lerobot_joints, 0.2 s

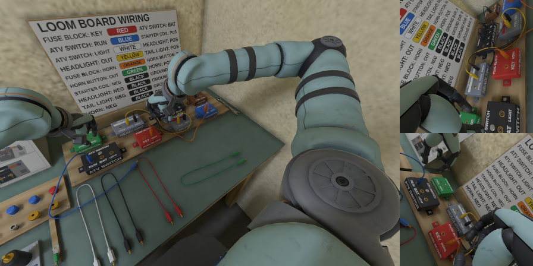R joints 86 82 -75 127 88 -68 72, 460 -193 204, 0 0 -100, 94 35 0, 13, tips 15 22 90, 14 57 91, 6 37 62. L joints 86 39 -69 97 82 -77 60, 533 -1 172, 7 7 -99, -77 64 -1, 13, tips 13 -22 105, 12 -57 105, 6 -37 62. Torso joints 279. Base. Head -38 43. Camera 105 -46 546, 51 -45 -73, -61 -79 6
{"right_j1.pos": 86.2, "right_j2.pos": 81.8, "right_j3.pos": -74.6, "right_j4.pos": 127.2, "right_j5.pos": 88.1, "right_j6.pos": -67.5, "right_j7.pos": 72.1, "right_grip.pos": 16, "right_thumb_x.pos": 14.8, "right_thumb_y.pos": 21.6, "right_thumb_z.pos": 90.3, "right_index_x.pos": 14.4, "right_index_y.pos": 57.0, "right_index_z.pos": 91.4, "right_middle_x.pos": 5.6, "right_middle_y.pos": 37.0, "right_middle_z.pos": 61.8, "left_j1.pos": 85.6, "left_j2.pos": 39.2, "left_j3.pos": -68.6, "left_j4.pos": 97.1, "left_j5.pos": 82.2, "left_j6.pos": -77.0, "left_j7.pos": 60.3, "left_grip.pos": 16, "left_thumb_x.pos": 12.9, "left_thumb_y.pos": -21.7, "left_thumb_z.pos": 104.6, "left_index_x.pos": 12.5, "left_index_y.pos": -57.0, "left_index_z.pos": 105.2, "left_middle_x.pos": 5.6, "left_middle_y.pos": -36.8, "left_middle_z.pos": 61.9, "t1.pos": 278.5, "forward.pos": 0.0, "left.pos": 0.0, "turn_left.pos": 0.0, "pan.pos": -37.9, "tilt.pos": 43.0}

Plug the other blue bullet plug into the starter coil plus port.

{"right_j1.pos": 86.0, "right_j2.pos": 82.2, "right_j3.pos": -74.6, "right_j4.pos": 127.3, "right_j5.pos": 88.1, "right_j6.pos": -67.3, "right_j7.pos": 71.9, "right_grip.pos": 16, "right_thumb_x.pos": 14.9, "right_thumb_y.pos": 21.3, "right_thumb_z.pos": 90.4, "right_index_x.pos": 14.3, "right_index_y.pos": 57.1, "right_index_z.pos": 91.4, "right_middle_x.pos": 5.6, "right_middle_y.pos": 36.7, "right_middle_z.pos": 61.5, "left_j1.pos": 85.7, "left_j2.pos": 39.0, "left_j3.pos": -68.6, "left_j4.pos": 97.2, "left_j5.pos": 82.1, "left_j6.pos": -77.1, "left_j7.pos": 60.5, "left_grip.pos": 15, "left_thumb_x.pos": 12.6, "left_thumb_y.pos": -21.3, "left_thumb_z.pos": 104.6, "left_index_x.pos": 12.5, "left_index_y.pos": -57.1, "left_index_z.pos": 105.3, "left_middle_x.pos": 5.5, "left_middle_y.pos": -37.0, "left_middle_z.pos": 62.6, "t1.pos": 278.5, "forward.pos": 0.4, "left.pos": 3.3, "turn_left.pos": -0.7, "pan.pos": -37.9, "tilt.pos": 43.0}
